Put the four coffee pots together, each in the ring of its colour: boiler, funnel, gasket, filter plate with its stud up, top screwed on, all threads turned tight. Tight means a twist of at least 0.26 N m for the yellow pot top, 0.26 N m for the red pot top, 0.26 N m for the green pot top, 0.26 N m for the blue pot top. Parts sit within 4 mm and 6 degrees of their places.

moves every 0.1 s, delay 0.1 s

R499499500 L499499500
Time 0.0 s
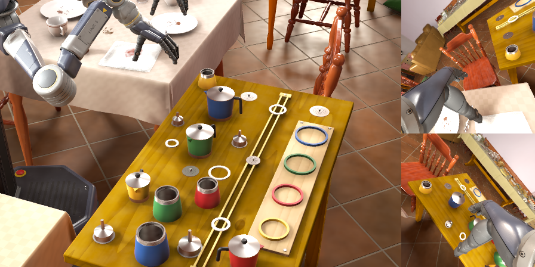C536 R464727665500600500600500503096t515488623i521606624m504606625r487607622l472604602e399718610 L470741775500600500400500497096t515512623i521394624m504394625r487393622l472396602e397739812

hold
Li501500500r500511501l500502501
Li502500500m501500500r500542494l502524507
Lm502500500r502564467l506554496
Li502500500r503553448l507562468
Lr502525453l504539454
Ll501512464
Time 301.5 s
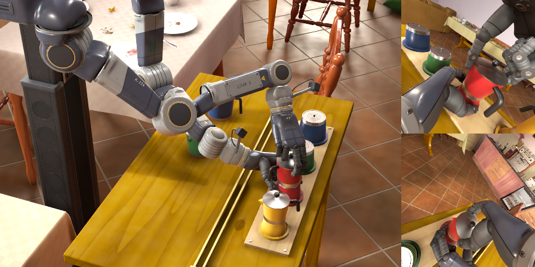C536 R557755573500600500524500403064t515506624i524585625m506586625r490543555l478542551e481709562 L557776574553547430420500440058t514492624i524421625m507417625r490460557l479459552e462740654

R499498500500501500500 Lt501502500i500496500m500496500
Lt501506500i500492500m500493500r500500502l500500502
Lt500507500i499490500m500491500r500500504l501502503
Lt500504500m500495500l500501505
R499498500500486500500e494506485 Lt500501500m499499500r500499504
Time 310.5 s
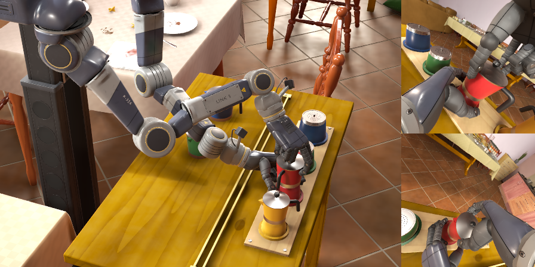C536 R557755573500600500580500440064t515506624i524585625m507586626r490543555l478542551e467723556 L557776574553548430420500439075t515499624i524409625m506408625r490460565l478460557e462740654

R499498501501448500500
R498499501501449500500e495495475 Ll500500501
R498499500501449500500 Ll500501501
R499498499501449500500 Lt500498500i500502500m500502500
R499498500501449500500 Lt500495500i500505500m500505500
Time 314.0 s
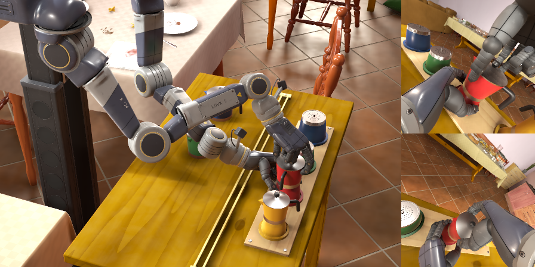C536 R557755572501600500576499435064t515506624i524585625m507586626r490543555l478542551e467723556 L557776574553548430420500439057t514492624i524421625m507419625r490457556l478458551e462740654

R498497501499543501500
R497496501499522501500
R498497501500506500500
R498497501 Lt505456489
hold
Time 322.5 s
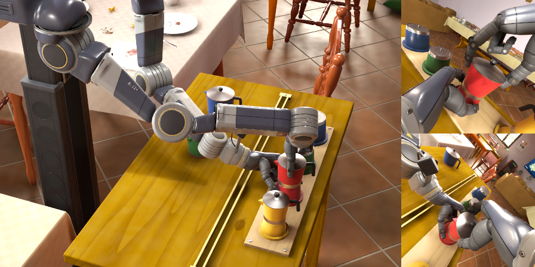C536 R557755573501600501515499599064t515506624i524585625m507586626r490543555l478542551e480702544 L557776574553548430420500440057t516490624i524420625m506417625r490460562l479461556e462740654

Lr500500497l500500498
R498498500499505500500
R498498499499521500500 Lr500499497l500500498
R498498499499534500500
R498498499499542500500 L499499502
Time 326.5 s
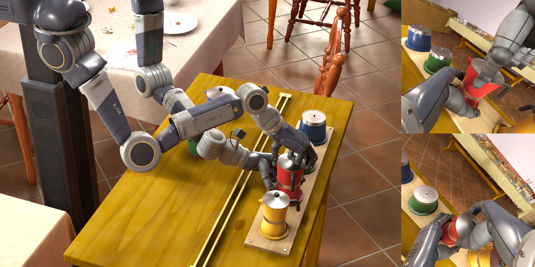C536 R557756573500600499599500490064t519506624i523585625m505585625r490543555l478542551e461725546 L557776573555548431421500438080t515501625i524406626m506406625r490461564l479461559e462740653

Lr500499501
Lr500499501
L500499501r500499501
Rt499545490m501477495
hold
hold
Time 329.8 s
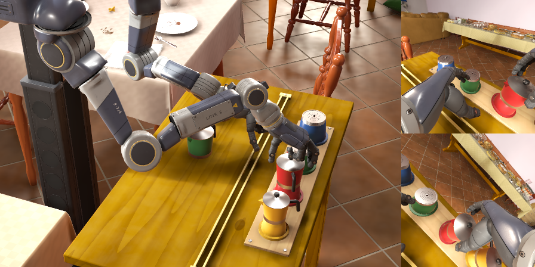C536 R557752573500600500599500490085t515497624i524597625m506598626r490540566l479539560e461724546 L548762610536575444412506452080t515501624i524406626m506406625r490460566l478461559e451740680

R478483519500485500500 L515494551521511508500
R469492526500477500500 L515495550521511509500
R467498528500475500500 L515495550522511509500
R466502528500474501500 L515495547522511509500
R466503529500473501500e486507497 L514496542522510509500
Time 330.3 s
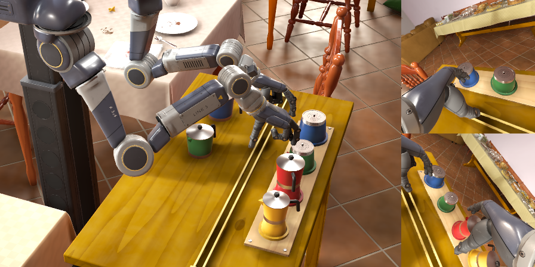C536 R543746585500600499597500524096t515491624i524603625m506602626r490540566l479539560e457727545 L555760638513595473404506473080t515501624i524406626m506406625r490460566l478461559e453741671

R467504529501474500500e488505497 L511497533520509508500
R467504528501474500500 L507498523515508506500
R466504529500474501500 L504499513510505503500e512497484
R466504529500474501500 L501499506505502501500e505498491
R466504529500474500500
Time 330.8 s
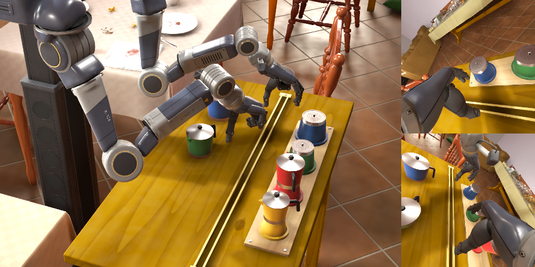C536 R526748601500600499574500567096t515491624i524603625m506602626r490540566l479539560e450730545 L560759653500600499401500487080t515501624i524406626m506406625r490460566l478461559e463740657

R467504528500474500500 L499499500
R467504528500474501500
R467504529501474501500
R467505528501474500500
R468507527500474500500
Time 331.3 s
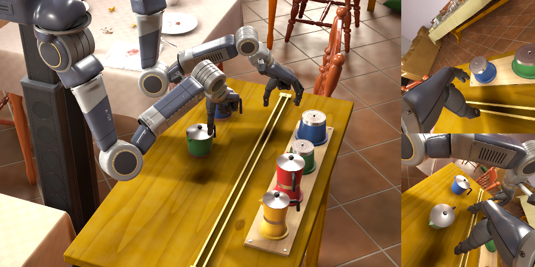C536 R508751617500600500533500594096t515491624i524603625m506602626r490540566l479539560e449731546 L560759653500600500401500487080t515501624i524406626m506406625r490460566l478461559e463740656

R472510524500474500500
R480513517500474500500
R488514509500476501500
R495512503501482501500
R499508501501488500500
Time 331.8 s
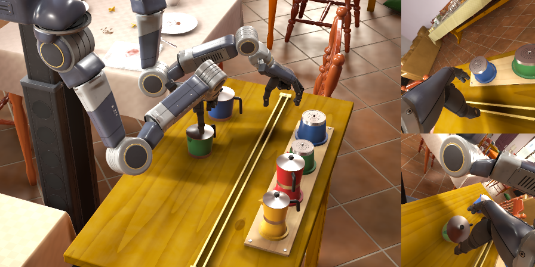C536 R497757626500600499487501599096t515491624i524603625m506602626r490540566l479539560e454730548 L560759653500600500401500487080t515501624i524406626m506406625r490460566l478461559e463740656

R499504500
hold
hold
hold
hold
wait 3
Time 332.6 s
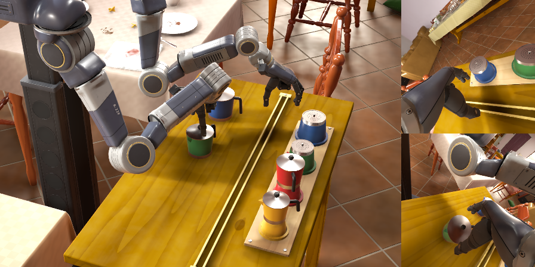C536 R497759626500600500480500598096t515491624i524603625m506602626r490540566l479539560e455729549 L560759653500600500401500487080t515501624i524406626m506406625r490460566l478461559e463740656

hold
R499500499
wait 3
R499507500
R499515500
R499519500e496502499
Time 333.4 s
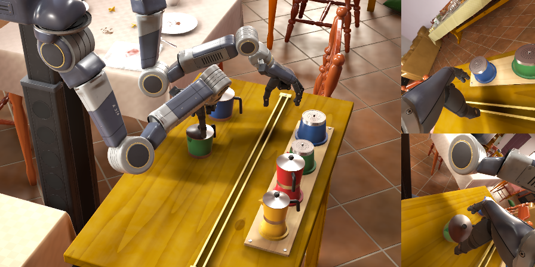C536 R497761626500600500480500598096t515491624i524603625m506602626r490540566l479539560e455729549 L560759653500600500401500487080t515501624i524406626m506406625r490460566l478461559e463740656

R499519500
R499515500
R498510500
R499505500
hold
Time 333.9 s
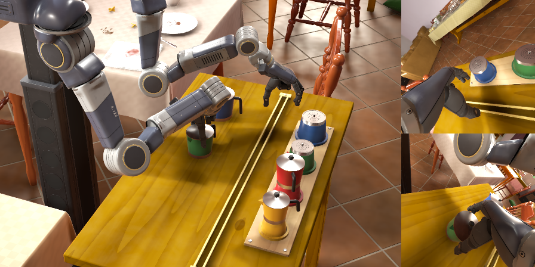C536 R497769626500600500480500598096t515491624i524603625m506602626r490540566l479539560e452731549 L560759653500600500401500487080t515501624i524406626m506406625r490460566l478461559e463740656

hold
Rt500506500i500497500m500497499
Rt500507500i500496500m500496499
Rt500506500i500496500m500496500
Rt500506500i500496500m500494500
Rt500507500i500495500m500494500
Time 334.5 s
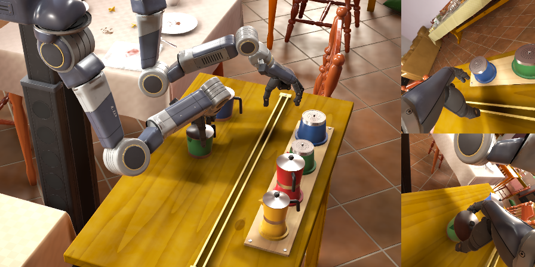C536 R497769626500600500480500598086t515498624i524599625m506599625r490540566l479539560e452731549 L560759653500600500401500487080t515501624i524406626m506406625r490460566l478461559e463740656

Rt500507500
Rt500502500i500496500m501495500
Rt499502500i500501500m501499500
Rt500519500i500492501m500491500r500501498l500500499
Rt502537496i499484501m499484499r500500497l500500497
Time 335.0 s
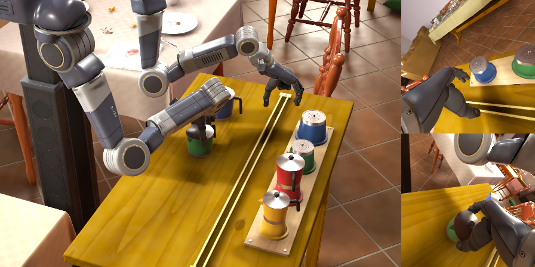C536 R497769626500600500480500598078t515501624i524594626m507594625r490540566l479539560e452731549 L560759653500600500401500487080t515501624i524406626m506406625r490460566l478461559e463740656

Rt503549491i499477500m499477497l501500497
Rm500477497r500500497
Rt503546490i498476499m500475496r500500497l501501497
hold
Ri498475499r500500497
R499498500r500500497l500500498
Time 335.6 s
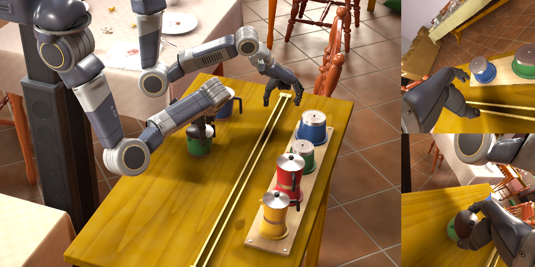C536 R497769626500600500480500598073t515505624i524593626m506593625r490540561l479540555e452731549 L560759653500600500401500487080t515501624i524406626m506406625r490460566l478461559e463740656

R499492499
R498485496r500501497l500500498
R493484484
R488487472
R486492466r499501499l500501499
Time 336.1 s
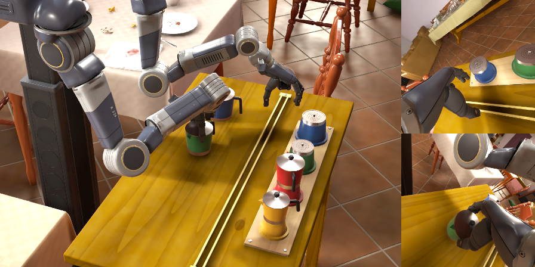C536 R496765623500600500480500598073t515506624i524593626m506593625r491540557l479540552e451731547 L560759653500600499401500487080t515501624i524406626m506406625r490460566l478461559e463740656

R487496467
R490499476
R493500485t504546490r500502499l500501499
R496499493
hold
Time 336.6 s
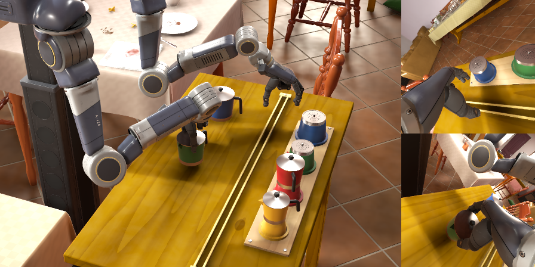C536 R491763609500600500480500598073t515506624i524593626m506593625r490542556l478541551e438735545 L560759652500600500401500487080t515501624i524406626m506406625r490460566l478461559e463740656

R499499500
hold
hold
hold
B500504500
B500514500
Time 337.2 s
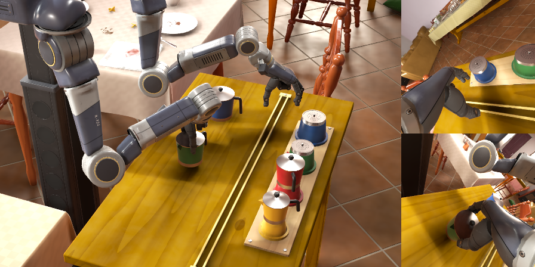C536 R490763608500600500480500598073t516506624i524593626m506593625r490543556l478542551e438735545 L560759653500600500401500487080t515501624i524406626m506406625r490460566l478461559e463740656

B500529500
B500543500
B499552500
B499555500
B499552500
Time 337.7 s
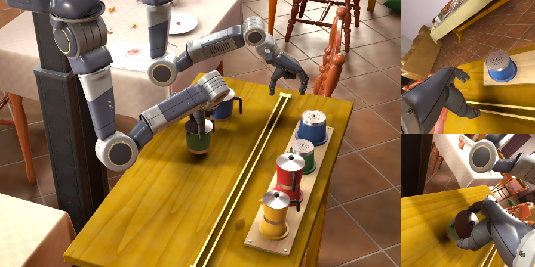C536 R498763627500600500480500598073t516506624i524593626m506593625r490543556l478542551e445734561 L567759672500600499401500487080t515501624i524406626m506406625r490460566l478461559e470740672

B500544500
B500533500
B500519500
hold
hold
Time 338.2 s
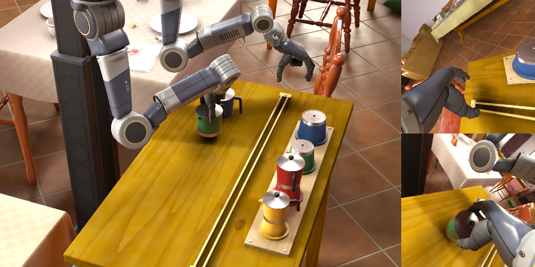C536 R505763645500600500480500598073t516506624i524593626m506593625r490543556l478542551e451735581 L574759689500600499401500487080t515501624i524406626m506406625r490460566l478461559e477740692

hold
hold
hold
hold
hold
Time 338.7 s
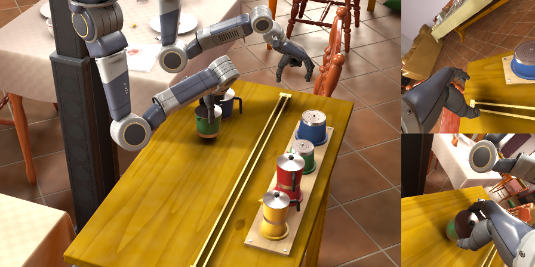C536 R504763644500600500480500598073t516506624i524593626m506593625r490543556l478542551e452735580 L573759688500600500401500487080t515501624i524406626m506406625r490460566l478461559e477740692

hold
hold
R507496495500501500500
R518492490500503500500 L499499499t500505500i500495500m500495500
R531488483500505500500 L496500492496497498500i500494500m500494500
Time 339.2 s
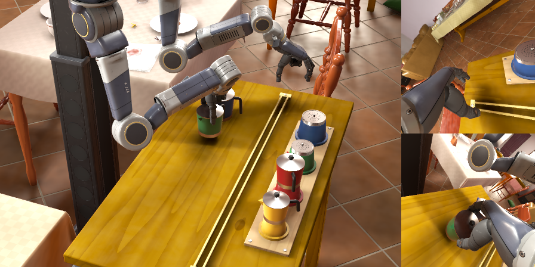C536 R506762643500600500481500598073t516506624i524593626m506593625r490543556l478542551e453734580 L573759688500600500401500487080t515501624i524406626m506406625r490460566l478461559e477740692

R539485477500506500500 L492500481491494495500
R545482474500506499500 L488500468486491492500t500502500
R547481473500507499500 L484500458482488490500
R549481472500507500500 L481501451480486489500
R549481471500506500500e533472490 L480501447479486489500
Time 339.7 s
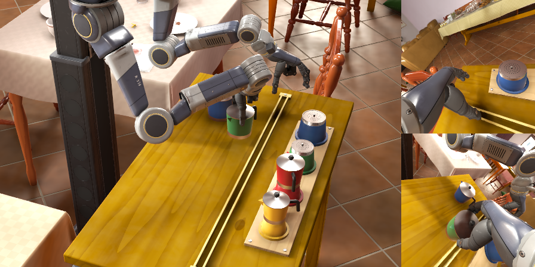C536 R530754630500600500492500600073t516506624i524593626m506593625r490543556l478542551e467725574 L569759672515597478405508471092t515507624i524400626m506400625r490460566l478461559e469741702

R549481472500506499500i497475499e532470492 L480502445478486489500
R549481472500507499500e531469497 L480502445479486490500
R549482472500507499500e531467502 L480502445479486490500
R548484472500507499500e532465506 L480503444479486489500
R544490474500507499500e530467510 L480505445479486489500
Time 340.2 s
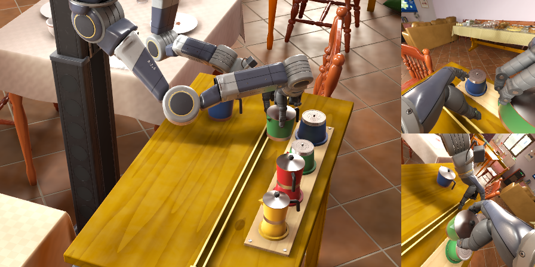C536 R557745614500600501504499600073t516506624i523593626m505593625r490543556l478542551e485709571 L559760641542577452418510444092t515507624i524400626m506400625r490460566l478461559e467741712

R537498478500506499500e526470513 L484507447479486489500
R521507488499505499500 L500518455480488490500
R506512496499504499500 L516528463483490492500
R499510500 L526529470490493495500
R498503500 L529523475
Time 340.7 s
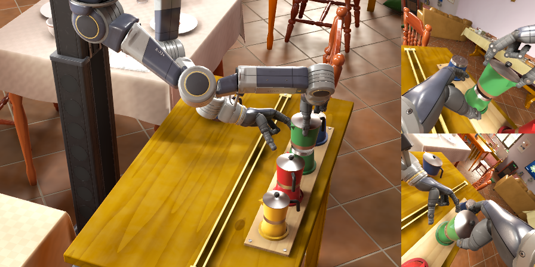C536 R571747606500600501514499599073t516506624i523593626m505593625r490543556l478542551e495698576 L560768615565549442433501426092t515507624i524400626m506400625r490460566l478461559e472741695

L524516483
Rt502546490m501475496 L516510491
L508504497
hold
hold
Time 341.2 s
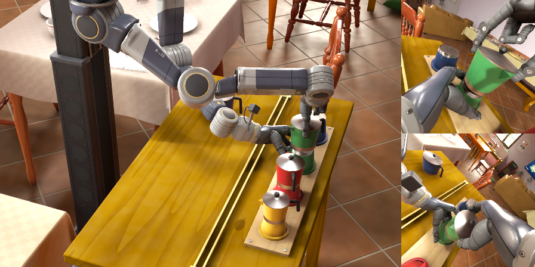C536 R571747606500600500514500599073t515506624i524593626m506593625r490543556l478542551e494699576 L569775607566548442434501425092t515507624i524400626m506400625r490460566l478461559e477737681

hold
hold
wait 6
R499498502
hold
hold
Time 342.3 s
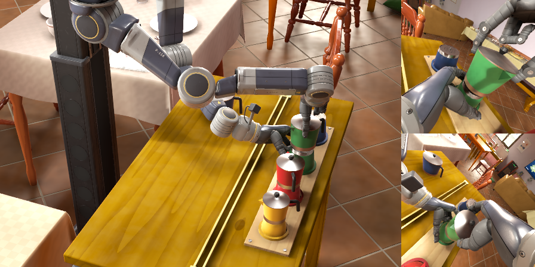C536 R571747606500600500514500599073t515506624i524593626m506593625r490543556l478542551e494699576 L569775608566548442434500425092t515507624i524400626m506400625r490460566l478461559e477737681

hold
R498499501 L501500502499500500500
R498501502 L502500504
R498502502500500499500
R498501502
R499500501
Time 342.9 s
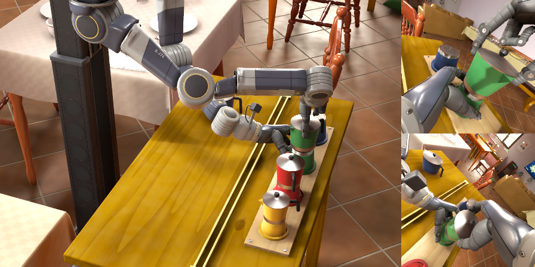C536 R570748607501600500514499599073t515506624i524593626m506593625r490543556l478542551e494699576 L570775609566548442434500425092t515507624i524400626m506400625r490460566l478461559e477738681

hold
R499501501
R498503501
R498504501
R499503501
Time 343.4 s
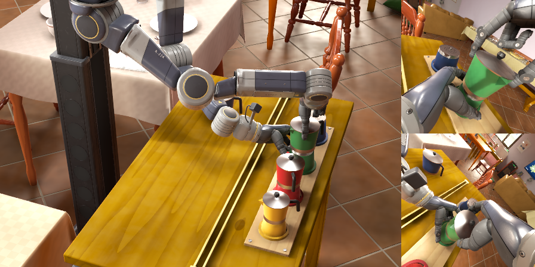C536 R570750607501600500514499599073t515505624i524593626m506593625r490543556l478542551e494700576 L570775609566548442434500425092t515507624i524400626m506400625r490460566l478461559e477738681

R499501501
L500500501
hold
hold
L499499500t500496500i500503500m500504500
L498499500i500504500m500505500
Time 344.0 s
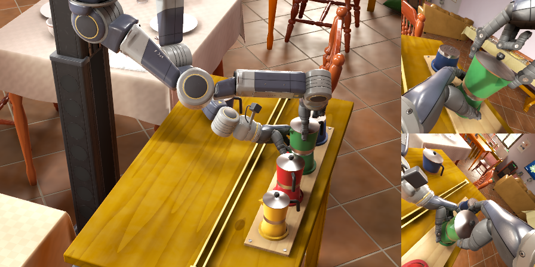C536 R570750607501600501514499599073t515505624i524593626m506593625r490543556l478542551e494700577 L570775609566548442434500425092t515507624i524400626m506400625r490460566l478461559e477738681

Lt500496500
Rt504546490 Lt500496500i500503500m500505500
Lt500496500i500504500m500505500
Lt500496500m500505500
Lt500496500i500503500m500505500
